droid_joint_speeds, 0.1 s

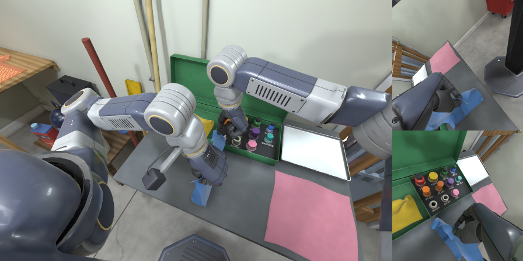R joints -4 100 -90 72 92 -103 142, 448 82 177, -17 39 -91, 37 -83 -42, 0, tips 15 45 123, 16 60 124, 6 44 65, -10 42 58, -22 41 53. L joints 41 80 -68 132 93 -91 -3, 272 84 176, 9 25 -96, 1 97 26, 0, tips 8 -41 124, 17 -50 125, 7 -44 64, -10 -43 57, -22 -42 52. Torso joints 611. Base. Head 22 50. Camera 105 30 587, 59 24 -77, 38 -93 0

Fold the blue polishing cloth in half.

[0.24, -0.06, -0.08, 0.26, 0.01, 0.12, 0.18, 1.00, 0.000, 0.000, 0.000, 0.000, 0.000, 0.000, 0.000, 0.000, 0.000, 0.000, 0.000, 0.000, 0.000, 0.000, 0.000, -0.34, 0.03, -0.33, -0.09, -0.32, 0.19, 0.23, 1.00, 0.000, 0.000, 0.000, 0.000, 0.000, 0.000, 0.000, 0.000, 0.000, 0.000, 0.000, 0.000, 0.000, 0.000, 0.000, -0.002, 0.000, 0.000, 0.00, 0.00, 0.00]
